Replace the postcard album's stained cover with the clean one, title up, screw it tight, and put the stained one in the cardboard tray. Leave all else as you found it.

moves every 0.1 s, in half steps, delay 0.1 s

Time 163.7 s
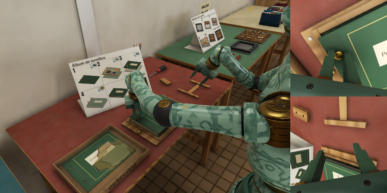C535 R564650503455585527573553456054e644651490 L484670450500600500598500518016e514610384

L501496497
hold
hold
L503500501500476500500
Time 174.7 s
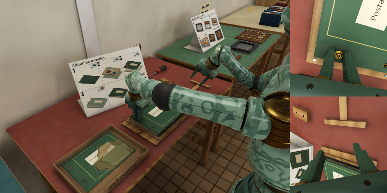C535 R564650503455585527573553456054e644651490 L484670450500600500578500438016e513594387

L502498499500508500500
L502498499500544500500
L502498499500584500500
L502498499502604499500
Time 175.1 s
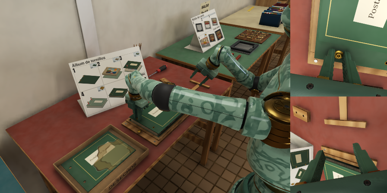C535 R564650503455585527573553456054e644651490 L484670450500600500569500428016e513595387

L502498499502610499500e498508494
L502498499500610500500
L502498499500608500500
L502502499500608500500
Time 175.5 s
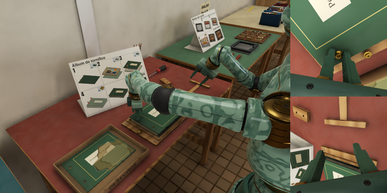C535 R564650503455585527572553456054e644651490 L484670450500600500497500400009e513597386

L500502500500608500500
L500502500502608499500
L500502500502608499500e497508499
L500502500500610500500
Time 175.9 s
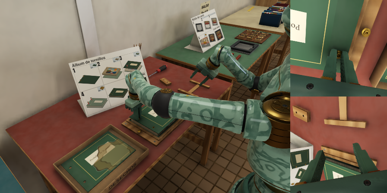C535 R564650503455585527573553456054e644651490 L484670450500600500426500432009e513600385

L500502500500610500500
L500502500500608500500
L502502499500608500500
L502500499502608499500
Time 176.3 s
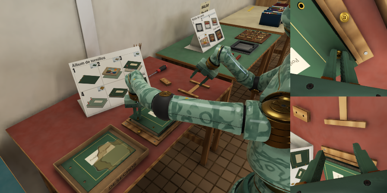C535 R564650503455585527572553456054e644651490 L484670450500600500400500507009e513603385

L502500499502610499500e499506498
L502500499500610500500
L502500499500608500500
L502500499500608500500
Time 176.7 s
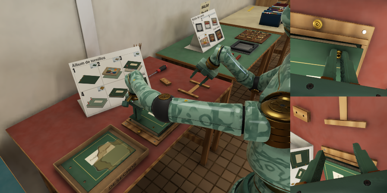C535 R564650503455585527573553456054e644651490 L484670450500600500436500577009e513604384

L502500499502610499500
L502500499502610499500
L502500499500608500500e502504499
L502500499500608500500
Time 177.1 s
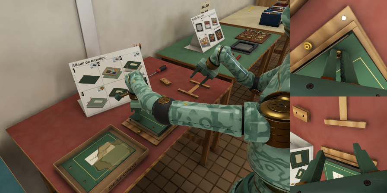C535 R564650503455585527573553456054e644651490 L484670450500600500512500599009e513607384

L502500499500608500500
L501500497500610500500
L501500497500610500500
L501500497502608499500
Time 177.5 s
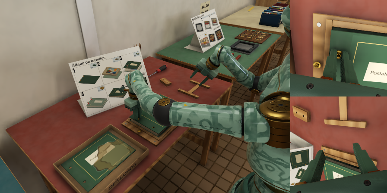C535 R564650503455585527573553456054e644651490 L484670450500600500580500560009e514609384

L501500497502600499500e499502498
L501500497500564500500
hold
hold
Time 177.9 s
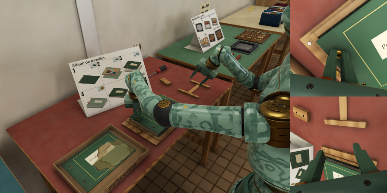C535 R564650503455585527572553456054e644651490 L484670450500600501600500498009e514610384

L499500498500500500500
hold
hold
L499500498500500500517
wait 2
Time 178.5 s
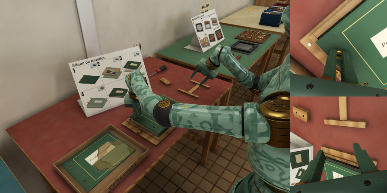C535 R564650503455585527572553456054e644651490 L484670450500600500600500496023e514610384

L502498499
hold
L502492499
L500488500500492500500
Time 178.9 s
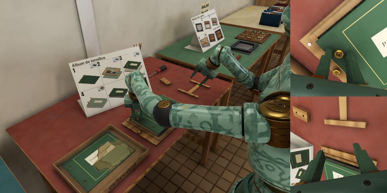C535 R564650503455585527573553456054e644651490 L484670450500600500600500496026e514610384

L500490500500454500500
L502496499498414501500
L502498499498394501500
L500498500500390500500
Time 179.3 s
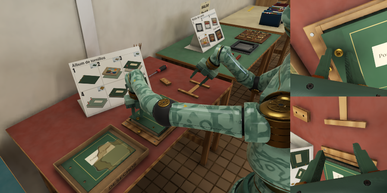C535 R564650503455585527573553456054e644651490 L484669450500600500593500538026e514609384

L500498500500388500500
L502500499500388500500e496486499
L502498499500390500500
L499498498500390500500
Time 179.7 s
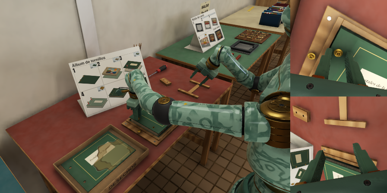C535 R564650503455585527573553456054e644651490 L484669450500600500535500594026e513607384

L499498498500388500500
L502498499500388500500
L502498499499390498500e499486504
L502500499497390499500
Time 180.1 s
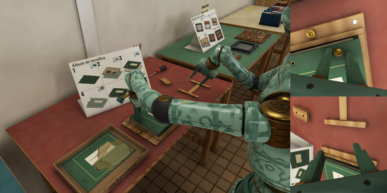C535 R564650503455585527573553456054e644651490 L484669450500600500455499589026e513605384

L500498500498390501500
L502500499500390500500
L502500499500390500500
L502498499500388500500e497484503
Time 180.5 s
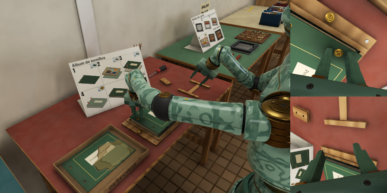C535 R564650503455585527573553456054e644651490 L484669450500600500404500528026e513603384

L500498500498388501500
L499498498500390500500
L502498499500390500500
L501498497500390500500
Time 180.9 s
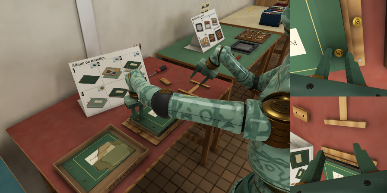C535 R564650503455585527572553456054e644651490 L484669450500600500414500449026e512600385

L502500499500388500500e502482506
L502500499500388500488
L502498499500390500500
L499498498499390498500
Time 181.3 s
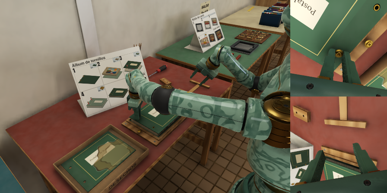C535 R564650503455585527572553456054e644651490 L484669450500600500480500402014e513597386

L499498498500390500500
L502498499500390500500e500482506
L502498499498390501500
L500498500498396501500
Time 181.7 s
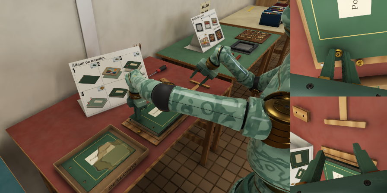C535 R564650503455585527573553456054e644651490 L484669450500600500558500418014e513594386

L500498500500434500500
hold
hold
L502500499500500500500
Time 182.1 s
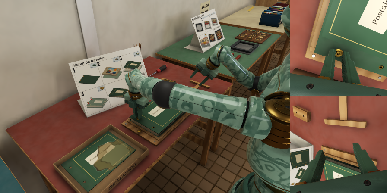C535 R564650503455585527573553456054e644651490 L484669450500600500585500447014e513592387

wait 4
L500500500
L500502500
hold
hold
hold
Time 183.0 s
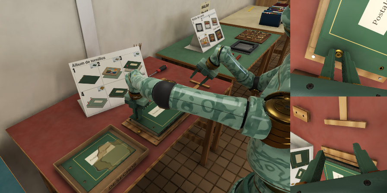C535 R564650503455585527573553456054e644651490 L484669450500600500585500447014e514593388

L502502499
L502506499500500500486
L500506500
L502504499
hold
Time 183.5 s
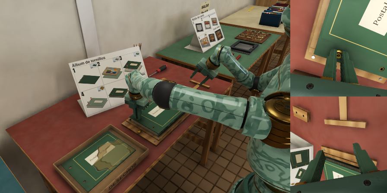C535 R564650503455585527572553456054e644651490 L484670450500600500585500447009e514593388

L502506499
L502510499
L502516499
L501522497
L501528497500508500500
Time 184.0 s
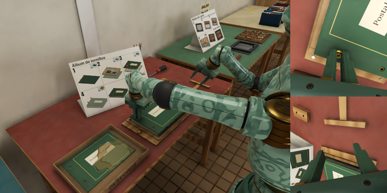C535 R565650503455585527572553456054e644651490 L484670450500600500585500447009e514593388

L501528497499546498500
L501526497499586498500
L501526497499606498500e500522500
L502526499499610498500e502520499
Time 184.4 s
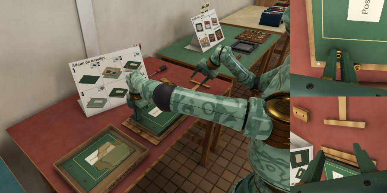C535 R565650503455585527572553456054e644651490 L484670450499600501556501417009e514595387

L500526500499610498500e502524499
L500526500499610498500e501526497
L500526500500610500500e501526497
L500526500500610500500e501524497
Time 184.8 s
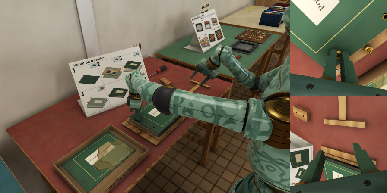C535 R565650503454585527572553456054e644651490 L484670450500600500479500402009e513597387

L500526500499610498500e502524499
L500526500499610498500e502524499
L501526502499610498500
L501526502499610498500
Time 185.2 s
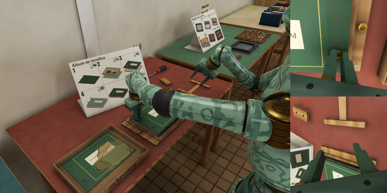C535 R565649503454585527572553456054e644651490 L484670450499600500415500448009e513600386

L501526502501610497500
L501526502502610499500
L501524502502610499500
L503524501500610500500e503516501
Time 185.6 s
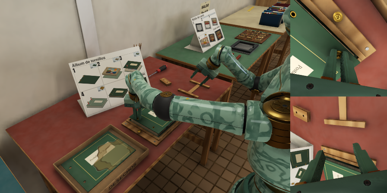C535 R565650503454585527572553456054e644651490 L484670450499600500403499525009e513603385

L503524501500610500500e503514503
L503524501499610498500e505518503
L503524501499612498500e505522503
L503524501499612498500e504522501
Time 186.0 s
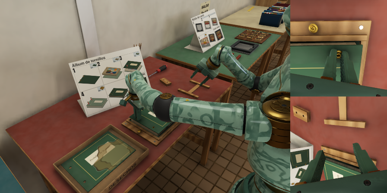C535 R565650503455585527572553456054e644651490 L484670450500600500451500587009e513604385

L502524499500610500500e502520499
L502524499500610500500e504520499
L500524500499612498500e507520502
L500524500499612498500e505520503
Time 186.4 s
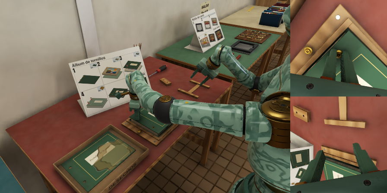C535 R565649503454585527572553456054e644651490 L484670450499600500529500596010e514606385

L500524500499612498500e504518499
L502524499499612498500e504518499
L502524499499612498500e506518500
L502524499499604498500e506518500
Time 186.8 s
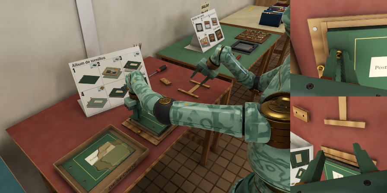C535 R565650503454585527572553456054e644651490 L484670450499600500589501545009e514608385

L501516497499566498500e503510497
L501506497499526498500
L501500497
L501496497500502500517
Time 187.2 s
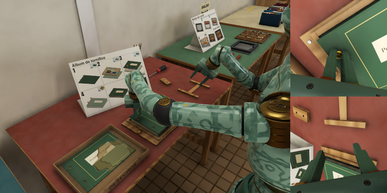C535 R564650503455585527572553456054e644651490 L484670450500600500600500507009e514609385

hold
hold
hold
L500500500500492500500
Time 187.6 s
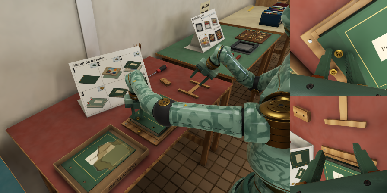C535 R564650503455585527572553456054e644651490 L484670450500600500600500507026e514608384

L502500499500452500500
L502498499500412500500
L502498499500392500500
L500500500500396500500
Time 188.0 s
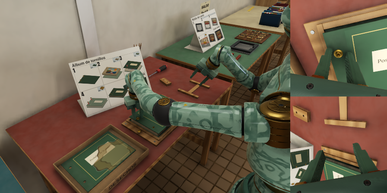C535 R564650503455585527572553456054e644651490 L484670450500600500588500548026e514608384

L500500500500434500500
L500500500500476500500
L502500499500496500500
hold
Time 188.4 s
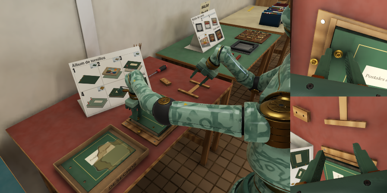C535 R564650503455585527573553456054e644651490 L484670450500600500561500579026e514607384

hold
L499496498
L500494500500492500500
L502494499500454500500e498488501
L502498499498412501488
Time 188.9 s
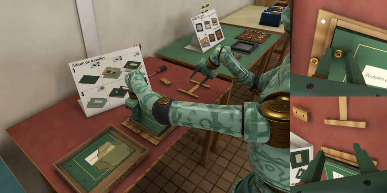C535 R564650503455585527573553456054e644651490 L484669450500600500560500580026e513607384

L499498498498392501500
L502498499500388500500
L502500499500386500500e496486499
L502500499500388500500
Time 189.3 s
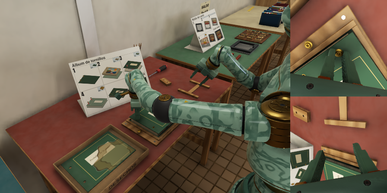C535 R564650503455585527573553456054e644651490 L484669450500600500491500600014e513605384

L500498500500388500500
L499498498500394500500
L500498500500432500500
hold
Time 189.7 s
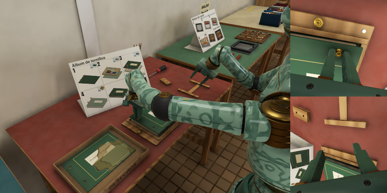C535 R564650503455585527572553456054e644651490 L484669450500600500421500562014e513602384

L502500499
hold
hold
L499504498
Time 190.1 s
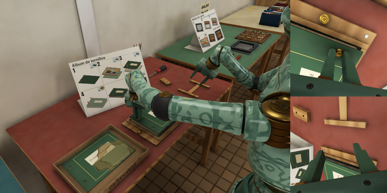C535 R564650503455585527573553456054e644651490 L484669450500600500415500553014e513602384

L499508498500500500486
L502506499
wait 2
L502504499
L502508499
L502514499
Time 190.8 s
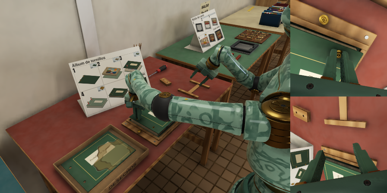C535 R564650503455585527573553456054e644651490 L484670450500600500415500553009e513603384

L502520499
L502526499499508498500
L502526499499544498500
L502524499499582498500e503514503
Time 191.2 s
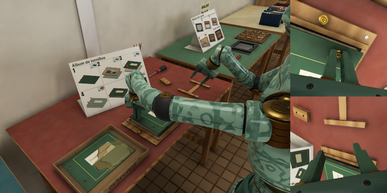C535 R565650503454585527572553456054e644651490 L484670450499600501416499555010e513603385

L502524499500604500500e503514501
L502524499500608500500e504518501
L499524498500608500500e502520499
L499524498499608498500
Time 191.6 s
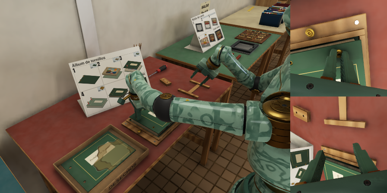C535 R565650503454585527572553456054e644651490 L484670450500600501469499595009e513604385

L499524498500608500500
L500524500500608500500
L500524500500608500500
L500524500499608498500
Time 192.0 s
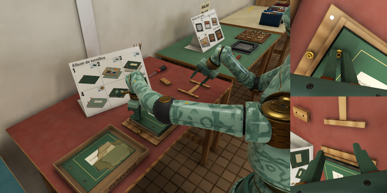C535 R565650503454585527572553456054e644651490 L484670450500600500545500589009e514607385

L500524500499608498500e505514503
L500522500500602500500e503512501
L500516500500566500500e501508497
L502506499
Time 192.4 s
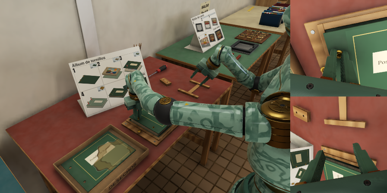C535 R565650503454585527572553456054e644651490 L484670450499600500594501533009e514608385

L502500499
L502496499499502498517
hold
hold
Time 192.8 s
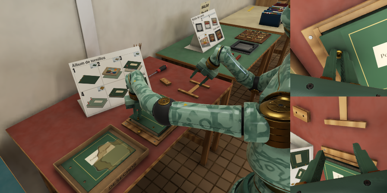C535 R564650503455585527572553456054e644651490 L484670450500600500597500523023e514608385

hold
L499498498500492500500
L499498498500454500500
L500500500500412500500
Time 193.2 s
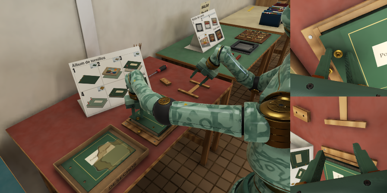C535 R564650503455585527572553456054e644651490 L484670450500600500597500525026e514608385

L502500499500392500500
L502500499500394500500
L502500499500432500500
hold
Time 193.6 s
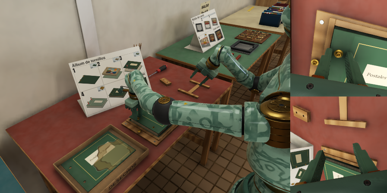C535 R564650503455585527573553456054e644651490 L484670450500600500558500582026e513607384

hold
hold
L499498498498456501500e500488500
L499498498498412501500
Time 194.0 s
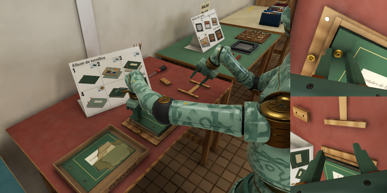C535 R564650503455585527573553456054e644651490 L484670450500600500548500587026e513607384

L500498500500394500500
L502500499500394500500
L502500499500394500500
L502500499500392500500e497486503
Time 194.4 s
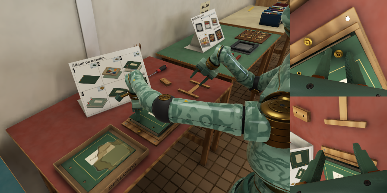C535 R564650503455585527573553456054e644651490 L484670450500600500480500598026e513605384

L502498499498392501500
L502498499498394501500
L500498500500394500500
L500500500500394500500
